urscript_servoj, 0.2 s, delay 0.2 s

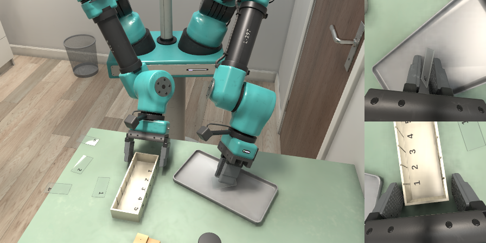R joints -13 52 113 -123 39 -42, 698 -52 26, 62 -15 -77, -24 -97 -1, 81. L joints -6 52 89 -4 15 -79, 766 144 32, 42 -34 -84, -91 -17 -38, 17. Camera 1262 19 625, -76 3 -64, 4 100 0
servoj([-0.2250, 0.9120, 1.9799, -2.1385, 0.6791, -0.7390]) # right
rq_move(34) # right
servoj([-0.1094, 0.9033, 1.5474, -0.0628, 0.2602, -1.3776]) # left
rq_move(210) # left

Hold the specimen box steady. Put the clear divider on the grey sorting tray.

servoj([-0.2551, 0.8581, 2.0350, -2.1115, 0.6882, -0.7392]) # right
rq_move(18) # right
servoj([-0.1241, 0.8560, 1.6272, -0.0984, 0.2282, -1.3288]) # left
rq_move(179) # left
